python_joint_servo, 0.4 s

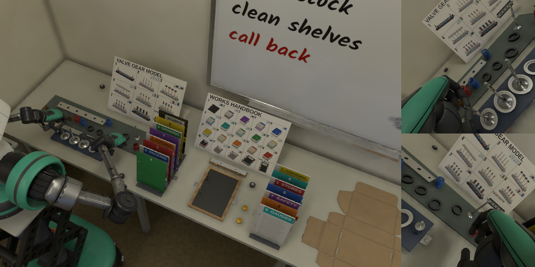R joints 31 53 -53 120 23 -66 55, 446 -159 102, 0 1 -100, 99 11 0, 16, tips 17 25 107, 17 68 108, 6 43 74, -10 40 66, -21 39 60. L joints 14 50 -38 123 17 -62 42, 432 161 97, 8 0 -100, -97 22 -7, 0, tips 18 -35 106, 19 -53 107, 7 -45 63, -10 -43 56, -22 -42 51. Torso joints 297. Base. Camera -273 -937 1576, 54 25 -80, 46 -89 3
right.servo_j([0.544, 0.929, -0.932, 2.093, 0.401, -1.156, 0.954])
right.gripper.move(0.016)
right.move_thumb(0.017, 0.025, 0.107)
right.move_index(0.017, 0.068, 0.108)
right.move_middle(0.006, 0.043, 0.074)
right.move_ring(-0.010, 0.040, 0.066)
right.move_little(-0.021, 0.039, 0.060)
left.servo_j([0.240, 0.870, -0.666, 2.150, 0.301, -1.080, 0.727])
left.gripper.move(0.000)
left.move_thumb(0.018, -0.035, 0.106)
left.move_index(0.019, -0.053, 0.107)
left.move_middle(0.007, -0.045, 0.063)
left.move_ring(-0.010, -0.043, 0.056)
left.move_little(-0.022, -0.042, 0.051)
torso.move(0.297)
base.move(0.000, 0.000, 0.000)

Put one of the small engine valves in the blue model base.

right.servo_j([0.569, 0.888, -0.923, 2.042, 0.395, -1.174, 0.957])
right.move_middle(0.007, 0.043, 0.074)
right.move_little(-0.021, 0.040, 0.059)
left.servo_j([0.241, 0.870, -0.666, 2.151, 0.302, -1.083, 0.726])
left.move_middle(0.007, -0.044, 0.063)
left.move_little(-0.021, -0.041, 0.052)
